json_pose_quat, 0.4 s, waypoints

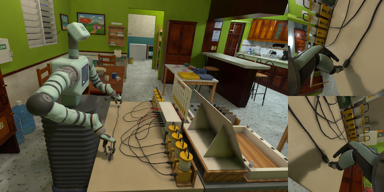R 300 -442 41, -1 -42 -91, 100 -1 -1, 9, tips 13 24 105, 13 54 105, 5 36 63. L 310 222 42, 0 43 -90, -100 1 0, 9, tips 13 -24 105, 13 -54 106, 5 -36 63. Base. Camera 390 -1160 676, 10 92 -37, 99 -8 6
{"right": {"position": [0.300, -0.442, 0.041], "rotation": [0.148, 0.695, 0.686, -0.154], "gripper": 0.009, "thumb": [0.013, 0.024, 0.105], "index": [0.013, 0.054, 0.105], "middle": [0.005, 0.036, 0.063]}, "left": {"position": [0.310, 0.222, 0.042], "rotation": [0.156, -0.686, 0.694, 0.155], "gripper": 0.009, "thumb": [0.013, -0.024, 0.105], "index": [0.013, -0.054, 0.106], "middle": [0.005, -0.036, 0.063]}, "base": [0.000, 0.000, 0.000]}

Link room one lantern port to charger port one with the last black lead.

{"right": {"position": [0.301, -0.440, 0.018], "gripper": 0.003, "thumb": [0.013, 0.029, 0.105], "index": [0.014, 0.050, 0.105], "middle": [0.005, 0.036, 0.062]}, "left": {"position": [0.309, 0.223, 0.019], "rotation": [0.155, -0.688, 0.692, 0.156], "gripper": 0.003, "thumb": [0.013, -0.029, 0.105], "index": [0.013, -0.050, 0.106]}}
